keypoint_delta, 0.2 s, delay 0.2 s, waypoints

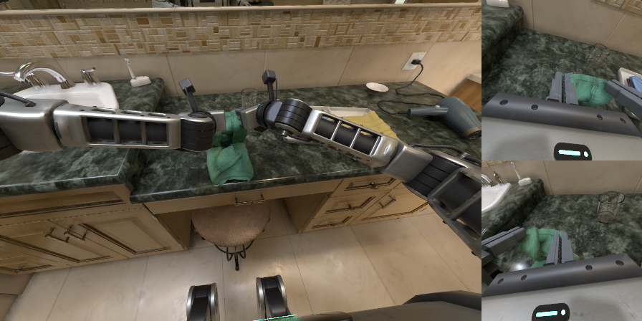R -1 283 461, -53 40 75, 82 -1 58, 3. L -104 284 441, -10 40 91, 99 0 11, 4. Base. Head -6 48. Camera 432, 0 74 67, 100 0 0

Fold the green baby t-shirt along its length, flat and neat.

R510510460502499502495499497 L510510460504499501495499500 B500500500
